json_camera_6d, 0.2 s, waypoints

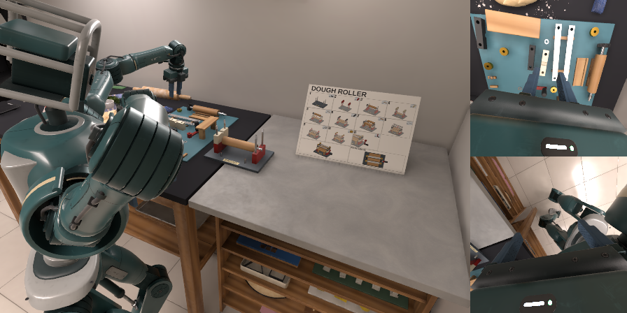R -194 75 718, 0 85 52, -58 42 -69, 110. L -280 -296 1413, -17 77 62, 61 -42 68, 35. Base. Camera 1573, 0 -85 -52
{"right": {"position": [-0.194, 0.075, 0.718], "rotation": [0.813, 0.305, -0.496, -0.582, 0.422, -0.695], "gripper": 0.110}, "left": {"position": [-0.280, -0.296, 1.413], "rotation": [-0.777, -0.489, 0.397, 0.607, -0.417, 0.677], "gripper": 0.035}, "base": [0.000, 0.000, 0.000]}

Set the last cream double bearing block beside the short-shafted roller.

{"right": {"position": [-0.195, 0.073, 0.719], "rotation": [0.813, 0.303, -0.497, -0.582, 0.422, -0.695], "gripper": 0.110}, "left": {"position": [-0.282, -0.296, 1.415], "rotation": [-0.778, -0.487, 0.398, 0.607, -0.416, 0.677], "gripper": 0.035}, "base": [0.004, -0.005, 0.006]}
